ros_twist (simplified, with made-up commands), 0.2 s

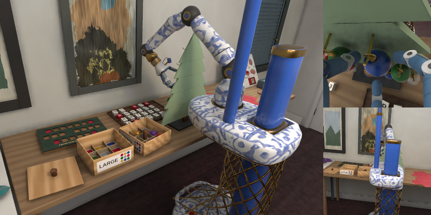R 381 71 262, -66 -35 -67, 16 80 -57, 56, tips 0 -36 147, 31 18 147, -31 18 147. Base. Camera -538 944 707, 69 -59 -43, -63 -78 6

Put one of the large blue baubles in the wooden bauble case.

twist: {linear: {x: -0.015, y: -0.012, z: -0.017}, angular: {x: 0.00, y: 0.00, z: 0.00}}
gripper: {position: 0.056}
thumb: {thumb_x: 0.000, thumb_y: 0.000, thumb_z: 0.000}
index: {index_x: 0.000, index_y: 0.000, index_z: 0.000}
middle: {middle_x: 0.000, middle_y: 0.000, middle_z: 0.000}
cmd_vel: {linear: {x: 0.000, y: 0.000}, angular: {z: 0.00}}
